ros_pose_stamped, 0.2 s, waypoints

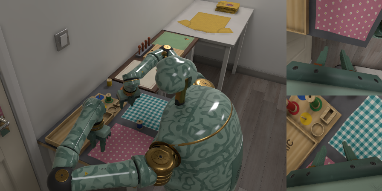R 497 -166 83, 25 -18 -95, -60 -80 -1, 48. L 433 181 132, -1 1 -100, -100 1 1, 36. Base. Camera -88 808 1004, 36 -71 -60, -89 -45 1
right_pose: {position: {x: 0.4971, y: -0.1658, z: 0.0834}, orientation: {x: 0.936, y: -0.314, z: 0.151, w: 0.046}}
right_gripper: {position: 0.0483}
left_pose: {position: {x: 0.4327, y: 0.1814, z: 0.1316}, orientation: {x: -0.705, y: 0.709, z: 0.006, w: 0.000}}
left_gripper: {position: 0.0356}
base: {forward: 0.0000, left: 0.0000, turn_left: 0.000}

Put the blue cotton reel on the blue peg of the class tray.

right_pose: {position: {x: 0.4426, y: -0.1425, z: 0.0817}, orientation: {x: 0.922, y: -0.354, z: 0.145, w: 0.056}}
left_pose: {position: {x: 0.4329, y: 0.1816, z: 0.1315}, orientation: {x: -0.705, y: 0.709, z: 0.005, w: 0.000}}
